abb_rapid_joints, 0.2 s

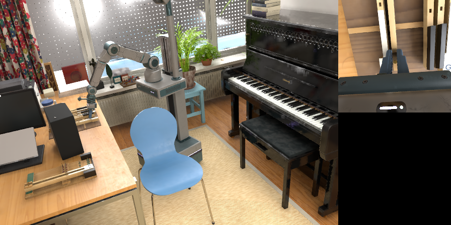R joints -2 54 -9 95 12 16 3, 660 -62 52, 27 -8 -96, -28 -96 0, 9. Torso joints 543. Base. Camera 1331 2059 1039, -50 -74 -44, -79 60 -12
MoveAbsJ [-1.5,53.7,-8.7,95.1,11.9,16.1,2.6], vmax, fine, tool0;
g_MoveTo 8.9;
Set_torso [543.4];
Set_base [0.0,0.0,0.0];

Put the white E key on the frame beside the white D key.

MoveAbsJ [-1.2,53.5,-8.6,95.3,11.8,16.1,2.3], vmax, fine, tool0;
g_MoveTo 0.4;
Set_base [0.1,0.0,0.0];
